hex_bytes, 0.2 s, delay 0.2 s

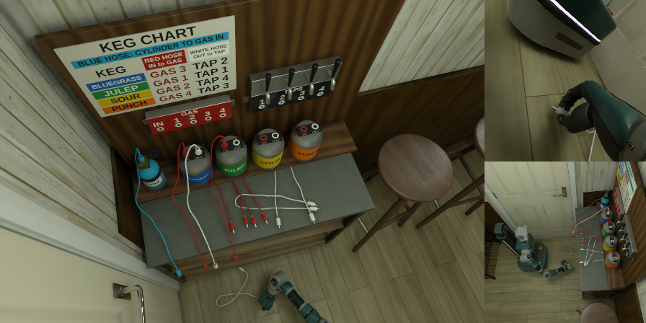R 139 1991 68, -8 100 -2, -45 -6 -89, 10, tips 15 34 124, 24 59 125, 7 59 125, -10 43 56, -22 42 51. Base. Camera 2057, 0 91 42, 100 0 0

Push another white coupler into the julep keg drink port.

7E181C76079B664725FFF800800800800800800800800800800800800800800800800800800
